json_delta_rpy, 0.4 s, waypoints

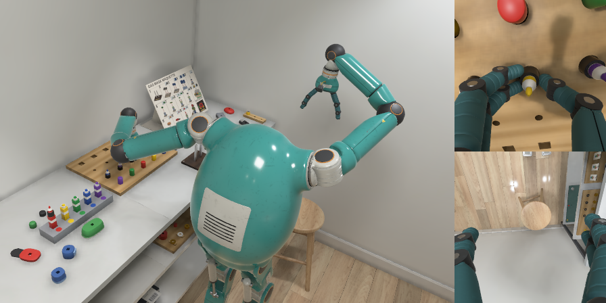R 361 -89 1233, 0 0 -100, 0 100 0, 126, tips 0 -75 146, 12 74 147, -12 74 147. L 62 679 819, 0 0 -100, -98 21 0, 17, tips 0 18 146, 12 -16 147, -12 -15 147. Base. Camera -1047 -434 1896, 74 39 -55, 52 -85 9

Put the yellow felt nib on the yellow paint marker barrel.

{"right": {"position": {"x": 0.0, "y": -0.1, "z": 0.0}}, "left": {"position": {"x": -33.8, "y": -6.9, "z": 46.4}, "rotation": {"roll": -0.3, "pitch": 0.1, "yaw": 4.2}, "grip": 0.00, "thumb": {"thumb_x": 0.0, "thumb_y": -14.3, "thumb_z": -6.3}, "index": {"index_x": 0.0, "index_y": 8.1, "index_z": -4.1}, "middle": {"middle_x": 0.0, "middle_y": 8.6, "middle_z": -4.4}}, "base": {"forward": 0.1, "left": 0.0, "turn_left": 0.0}}
